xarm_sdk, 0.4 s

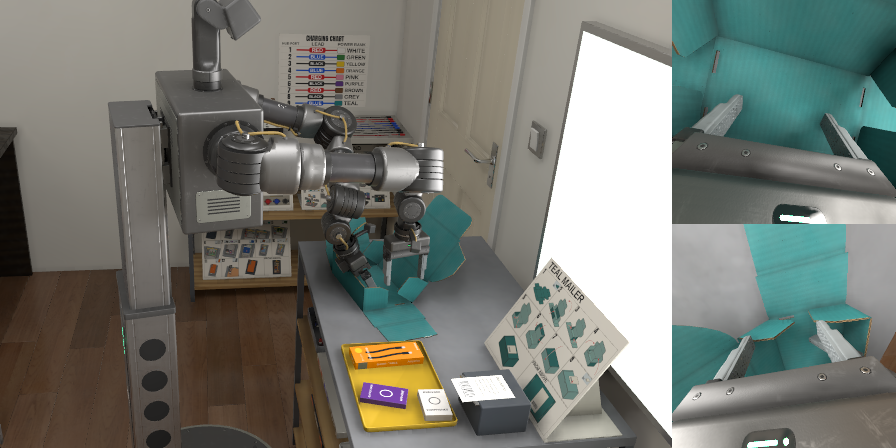R 536 -83 889, 3 0 -100, -100 -4 -3, 87. L 480 33 818, 48 2 -88, 4 -100 0, 110. Base. Camera -245 -1581 1821, 33 84 -43, 94 -34 5
right.set_servo_cartesian([535.7, -82.8, 889.1, -178.3, 0.0, -88.0])
right.set_gripper_position(674)
left.set_servo_cartesian([480.2, 33.2, 818.0, -179.8, -28.9, 2.1])
left.set_gripper_position(847)
base.move(0.0, 0.0, 0.0)

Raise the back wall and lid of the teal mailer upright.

right.set_servo_cartesian([499.2, -84.9, 880.5, -180.2, 0.1, -87.9])
right.set_gripper_position(618)
left.set_servo_cartesian([480.2, 33.7, 804.2, -178.2, -29.1, 1.4])
left.set_gripper_position(849)
